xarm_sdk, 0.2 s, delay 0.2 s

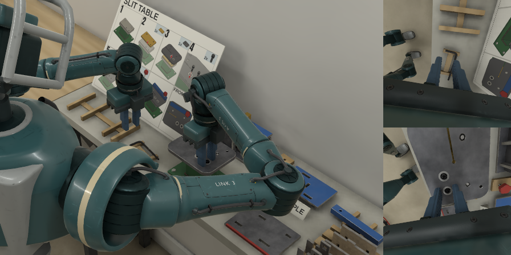R 456 -161 108, 1 0 -100, 96 -26 1, 22. L 490 89 92, 3 8 -100, 93 -38 0, 22. Base. Camera -498 -694 1070, 67 40 -62, 52 -86 0
right.set_servo_cartesian([456.4, -161.3, 108.4, 179.4, -0.3, 74.7])
right.set_gripper_position(171)
left.set_servo_cartesian([489.6, 88.6, 91.8, 180.0, -4.8, 67.9])
left.set_gripper_position(169)
base.move(0.0, 0.0, 0.0)

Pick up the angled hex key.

right.set_servo_cartesian([453.4, -157.7, 131.6, 178.7, -0.3, 76.5])
left.set_servo_cartesian([489.7, 88.6, 91.7, 180.0, -4.8, 68.0])
base.move(-0.1, 0.1, 0.0)
